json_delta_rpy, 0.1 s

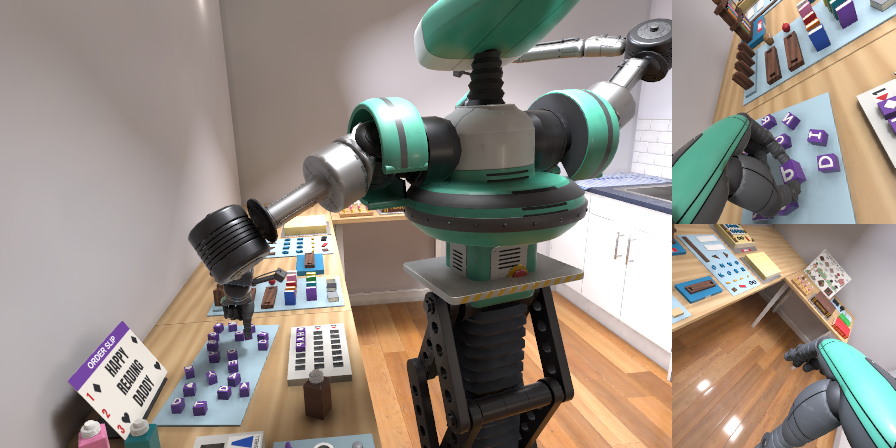R 413 -241 526, 0 0 -100, 100 0 0, 96, tips 15 -12 123, 21 106 124, 4 106 125, -13 107 122, -28 104 102. L 338 455 73, 1 1 -100, -100 0 -1, 10, tips 15 -29 124, 15 -63 125, 7 -44 64, -10 -41 57, -22 -41 52. Base. Camera -696 509 606, 93 -28 -25, -30 -95 -5

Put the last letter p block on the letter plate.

{"left": {"position": {"x": -4.3, "y": -6.5, "z": 0.1}, "rotation": {"roll": -0.2, "pitch": 0.1, "yaw": -5.3}, "grip": 0.00, "ring": {"ring_x": 0.1, "ring_y": -1.1, "ring_z": -1.0}}}
